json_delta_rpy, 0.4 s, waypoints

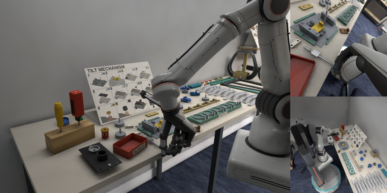R 405 207 12, 12 22 -97, -34 -91 -25, 26, tips 21 42 176, 33 90 178, 8 90 177, -14 58 86, -30 57 77. Base. Camera 134 880 476, 47 -83 -31, -87 -49 1

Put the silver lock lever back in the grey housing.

{"arm": {"position": {"x": 0.0, "y": 0.0, "z": 18.0}, "rotation": {"roll": 0.1, "pitch": -0.1, "yaw": -0.5}, "grip": 0.08, "thumb": {"thumb_x": 3.0, "thumb_y": 25.2, "thumb_z": -7.9}, "index": {"index_x": -1.8, "index_y": -13.1, "index_z": -3.9}, "middle": {"middle_x": -0.5, "middle_y": -12.0, "middle_z": -4.9}, "ring": {"ring_x": -1.0, "ring_y": 1.2, "ring_z": -4.7}, "little": {"little_x": -0.1, "little_y": 1.2, "little_z": -3.6}}, "base": {"forward": -0.2, "left": -0.5, "turn_left": 0.0}}
